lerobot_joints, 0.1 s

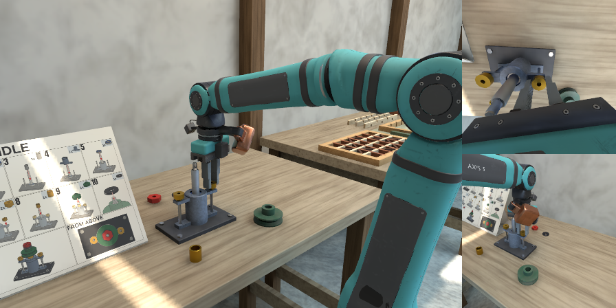R joints -9 -15 118 0 77 165, 489 69 109, 0 0 -100, 41 -91 0, 26. Base. Camera -326 541 489, 80 -52 -31, -55 -84 0
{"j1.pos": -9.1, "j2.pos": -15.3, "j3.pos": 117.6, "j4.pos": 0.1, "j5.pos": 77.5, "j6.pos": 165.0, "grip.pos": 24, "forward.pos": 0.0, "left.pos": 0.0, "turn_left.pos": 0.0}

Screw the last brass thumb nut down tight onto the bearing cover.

{"j1.pos": -9.0, "j2.pos": -15.3, "j3.pos": 117.6, "j4.pos": 0.1, "j5.pos": 77.6, "j6.pos": 164.9, "grip.pos": 34, "forward.pos": -0.1, "left.pos": 0.1, "turn_left.pos": 0.0}
